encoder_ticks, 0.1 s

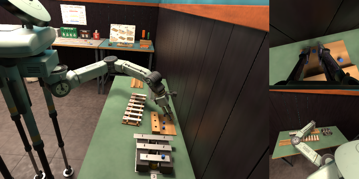R joints -37 99 87 96 -81 -67 143, 862 -152 42, 47 -21 -86, -42 -91 0, 23. Torso joints 617. Base. Camera 511 -833 607, 16 86 -49, 99 -15 6
1621,3171,3034,3135,1128,1284,3672,23,617,0,0,2048

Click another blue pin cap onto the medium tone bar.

1621,3163,3040,3138,1137,1289,3669,23,617,0,0,2048
